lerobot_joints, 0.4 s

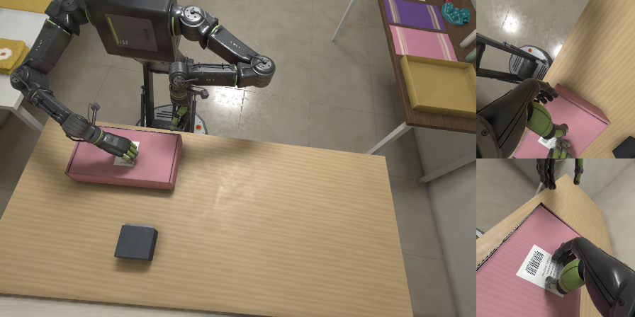R joints 64 26 -70 88 86 -66 -35, 474 -1 102, 1 -1 -100, 2 100 -1, 36, tips 15 21 124, 21 72 125, 4 72 125, -12 73 122, -28 75 109. L joints 80 61 -79 139 78 -88 -124, 376 194 183, 71 -27 -65, 61 -22 76, 60, tips 15 -9 124, 21 -84 125, 4 -84 125, -13 -85 121, -27 -87 109. Torso joints 434. Base. Camera 910 390 1082, -43 5 -90, -8 99 10
{"right_j1.pos": 64.3, "right_j2.pos": 25.7, "right_j3.pos": -69.8, "right_j4.pos": 88.2, "right_j5.pos": 86.2, "right_j6.pos": -65.8, "right_j7.pos": -35.1, "right_grip.pos": 37, "right_thumb_x.pos": 14.6, "right_thumb_y.pos": 21.1, "right_thumb_z.pos": 124.3, "right_index_x.pos": 20.8, "right_index_y.pos": 72.5, "right_index_z.pos": 125.2, "right_middle_x.pos": 4.2, "right_middle_y.pos": 71.7, "right_middle_z.pos": 124.7, "right_ring_x.pos": -12.2, "right_ring_y.pos": 73.3, "right_ring_z.pos": 121.7, "right_little_x.pos": -27.9, "right_little_y.pos": 75.1, "right_little_z.pos": 109.3, "left_j1.pos": 79.8, "left_j2.pos": 61.2, "left_j3.pos": -79.1, "left_j4.pos": 138.8, "left_j5.pos": 77.8, "left_j6.pos": -87.9, "left_j7.pos": -123.6, "left_grip.pos": 63, "left_thumb_x.pos": 15.0, "left_thumb_y.pos": -8.9, "left_thumb_z.pos": 124.1, "left_index_x.pos": 21.3, "left_index_y.pos": -84.3, "left_index_z.pos": 125.4, "left_middle_x.pos": 4.1, "left_middle_y.pos": -84.2, "left_middle_z.pos": 125.4, "left_ring_x.pos": -12.9, "left_ring_y.pos": -85.2, "left_ring_z.pos": 121.1, "left_little_x.pos": -27.3, "left_little_y.pos": -87.0, "left_little_z.pos": 109.1, "t1.pos": 434.2, "forward.pos": 0.0, "left.pos": 0.0, "turn_left.pos": 0.0}

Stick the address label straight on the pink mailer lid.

{"right_j1.pos": 62.7, "right_j2.pos": 27.7, "right_j3.pos": -70.3, "right_j4.pos": 93.7, "right_j5.pos": 84.2, "right_j6.pos": -64.8, "right_j7.pos": -31.5, "right_grip.pos": 38, "right_thumb_x.pos": 14.7, "right_thumb_y.pos": 21.2, "right_thumb_z.pos": 124.4, "right_index_x.pos": 20.8, "right_index_y.pos": 72.5, "right_index_z.pos": 125.1, "right_middle_x.pos": 4.2, "right_middle_y.pos": 71.4, "right_middle_z.pos": 125.1, "right_ring_x.pos": -12.2, "right_ring_y.pos": 73.2, "right_ring_z.pos": 121.8, "right_little_x.pos": -27.9, "right_little_y.pos": 74.9, "right_little_z.pos": 109.3, "left_j1.pos": 79.8, "left_j2.pos": 61.2, "left_j3.pos": -79.1, "left_j4.pos": 138.8, "left_j5.pos": 77.8, "left_j6.pos": -87.9, "left_j7.pos": -123.6, "left_grip.pos": 63, "left_thumb_x.pos": 15.1, "left_thumb_y.pos": -9.4, "left_thumb_z.pos": 125.0, "left_index_x.pos": 21.3, "left_index_y.pos": -83.6, "left_index_z.pos": 125.7, "left_middle_x.pos": 4.2, "left_middle_y.pos": -84.8, "left_middle_z.pos": 125.4, "left_ring_x.pos": -13.0, "left_ring_y.pos": -85.3, "left_ring_z.pos": 121.1, "left_little_x.pos": -27.3, "left_little_y.pos": -86.5, "left_little_z.pos": 108.8, "t1.pos": 434.3, "forward.pos": 0.1, "left.pos": 0.1, "turn_left.pos": 0.0}
